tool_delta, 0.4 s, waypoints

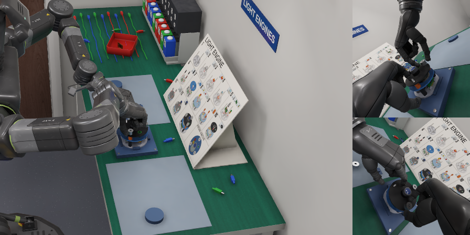R -61 1160 1443, 3 100 1, 71 -3 71, 12, tips 15 28 124, 15 66 125, 6 43 72, -10 40 66, -21 39 59. L -81 1185 1521, 45 84 -30, -70 54 46, 28, tips 15 -17 125, 15 -77 125, 6 -44 75, -10 -40 66, -21 -39 60. Base. Camera 1246, 5 60 79, 100 -8 0

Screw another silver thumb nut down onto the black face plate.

R499500500500500501493t500504500i500493500m500500502r500500501l500500500 L501502503499500500497t500500500i500505500m500500500r500500500l500500500 B500500500
